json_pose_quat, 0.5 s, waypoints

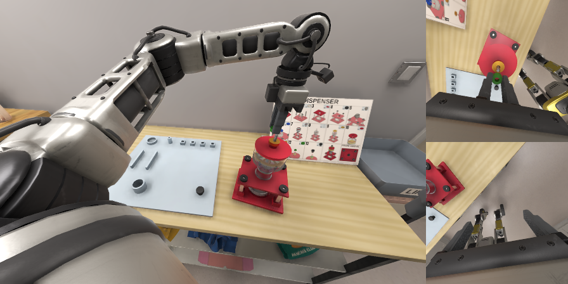R 365 -172 330, 0 0 -100, 0 -100 0, 110. L 482 130 311, 0 0 -100, -84 -54 0, 20. Base. Head 39 39. Camera 106 54 531, 61 49 -63, 63 -78 0
{"right": {"position": [0.365, -0.172, 0.330], "rotation": [0.000, -1.000, 0.000, 0.000], "gripper": 0.110}, "left": {"position": [0.482, 0.130, 0.311], "rotation": [0.000, 0.879, -0.477, 0.002], "gripper": 0.020}, "base": [0.000, 0.000, 0.000], "head": [0.678, 0.682]}

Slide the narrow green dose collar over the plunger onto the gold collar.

{"left": {"position": [0.489, 0.120, 0.295], "rotation": [-0.001, 0.879, -0.477, 0.002], "gripper": 0.011}}
